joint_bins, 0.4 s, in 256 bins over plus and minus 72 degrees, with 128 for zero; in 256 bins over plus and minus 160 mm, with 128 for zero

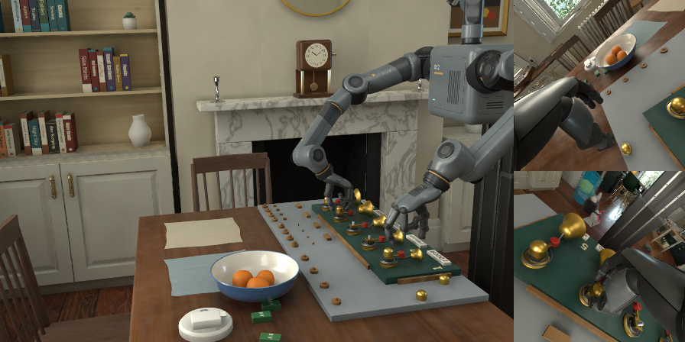R joints 77 18 -119 44 -44 82 23, 478 -57 89, 0 0 -100, -100 -7 0, 31, tips 16 23 123, 26 70 125, 6 71 125, -13 40 66. L joints 12 103 -59 110 23 -12 79, 474 476 182, 0 0 -100, -100 -4 0, 63, tips 17 -7 124, 27 -86 125, 6 -87 125, -13 -40 67. Torso joints 763. Base. Camera 1011 1602 654, -14 -96 -24, -99 15 -3

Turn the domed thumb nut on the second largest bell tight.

130 122 125 126 120 132 113 82 128 128 128 128 128 128 128 128 128 128 128 128 128 128 128 128 128 128 128 167 128 128 128 128 128 128 128 128 128 128 128 128 128 128 128 128
